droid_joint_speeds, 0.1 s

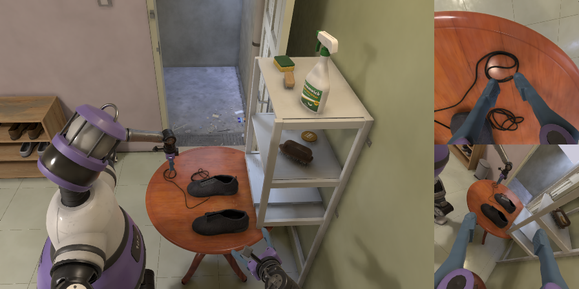R joints 60 30 -34 81 -68 89 -80, 535 -112 448, -16 89 -43, 87 33 36, 100. L joints -27 64 11 80 -111 69 -15, 285 650 57, 0 0 -100, 1 100 0, 27. Torso joints 260. Camera 347 -615 1322, 11 74 -66, 99 -14 2

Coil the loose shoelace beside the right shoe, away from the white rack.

[0.00, 0.00, 0.00, -0.01, 0.00, 0.00, 0.00, 0.00, 0.08, -0.16, 0.14, 0.00, -0.18, 0.16, 1.88, 0.73, -0.001]
